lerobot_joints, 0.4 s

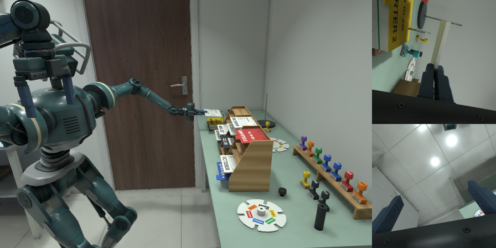R joints -8 136 37 88 -42 109 -154, 356 -323 447, 0 0 -100, 0 100 0, 110. L joints 32 94 -70 79 -77 -31 89, 477 702 130, 94 32 -9, 9 3 100, 4. Torso joints 322. Base. Camera 878 -765 594, -33 88 -33, 94 33 -4
{"right_j1.pos": -8.4, "right_j2.pos": 136.3, "right_j3.pos": 37.4, "right_j4.pos": 88.3, "right_j5.pos": -41.8, "right_j6.pos": 108.6, "right_j7.pos": -153.8, "right_grip.pos": 100, "left_j1.pos": 32.0, "left_j2.pos": 93.9, "left_j3.pos": -69.7, "left_j4.pos": 78.9, "left_j5.pos": -76.9, "left_j6.pos": -30.7, "left_j7.pos": 89.5, "left_grip.pos": 4, "t1.pos": 322.4, "forward.pos": 0.0, "left.pos": 0.0, "turn_left.pos": 0.0}

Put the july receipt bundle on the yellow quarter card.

{"right_j1.pos": -8.4, "right_j2.pos": 136.3, "right_j3.pos": 37.4, "right_j4.pos": 88.3, "right_j5.pos": -41.8, "right_j6.pos": 108.6, "right_j7.pos": -153.8, "right_grip.pos": 100, "left_j1.pos": 34.2, "left_j2.pos": 84.8, "left_j3.pos": -67.1, "left_j4.pos": 53.6, "left_j5.pos": -112.4, "left_j6.pos": -27.8, "left_j7.pos": 124.3, "left_grip.pos": 0, "t1.pos": 322.5, "forward.pos": -0.2, "left.pos": 0.1, "turn_left.pos": 0.0}
